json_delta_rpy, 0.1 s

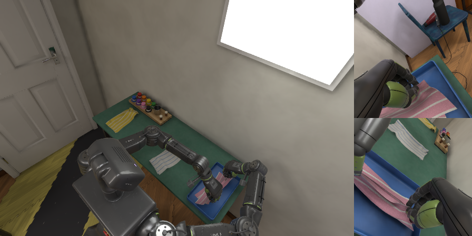R 552 -239 71, 0 1 -100, 0 100 1, 0, tips 17 43 122, 22 57 125, 4 50 125, -12 47 121, -28 50 109. L 382 -236 71, 0 0 -100, -1 100 0, 0, tips 19 -51 120, 22 -63 127, 4 -51 124, -12 -51 121, -28 -52 109. Base. Camera -62 -336 1076, 54 44 -72, 67 -74 5

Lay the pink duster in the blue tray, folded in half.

{"right": {"position": {"x": 0.1, "y": -0.1, "z": -0.5}}, "left": {"position": {"x": -0.1, "y": -0.6, "z": -0.2}}}
